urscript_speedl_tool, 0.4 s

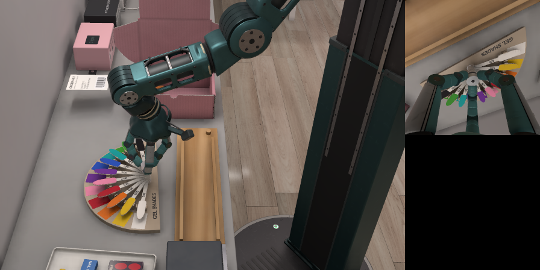R -110 827 888, -11 99 -7, -79 -13 -60, 21, tips 0 -19 152, 16 9 152, -17 10 152. Base. Camera 897, 2 64 77, 100 -3 0

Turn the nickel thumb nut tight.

speedl(in_tool([0.006, 0.001, 0.001, 0.00, -0.28, 2.08]), a=5)
rq_move(244)
set_thumb([0.000, 0.000, 0.000])
set_index([0.000, 0.000, 0.000])
set_middle([0.000, 0.000, 0.000])
set_base([0.000, 0.000, 0.000])
